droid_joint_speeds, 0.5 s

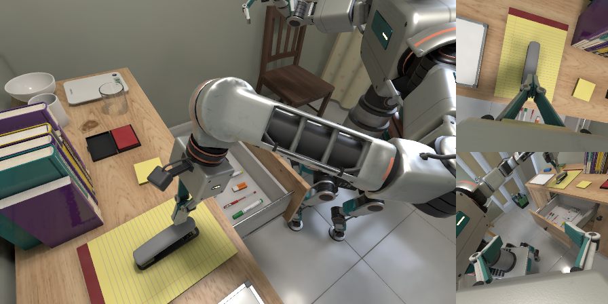R joints 80 26 -39 92 -96 107 -63, 529 -31 1085, -31 83 -47, 95 23 -22, 144. L joints 95 75 -74 79 -139 103 19, 616 696 908, 25 20 -95, 74 -67 6, 0. Torso joints 195. Camera 499 895 1347, 10 -67 -73, -97 -22 7

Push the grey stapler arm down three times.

[0.00, 0.00, 0.00, 0.00, 0.00, 0.00, 0.00, 0.00, -0.19, 0.03, 0.01, 0.05, 0.09, -0.23, 0.16, 1.00, 0.000]
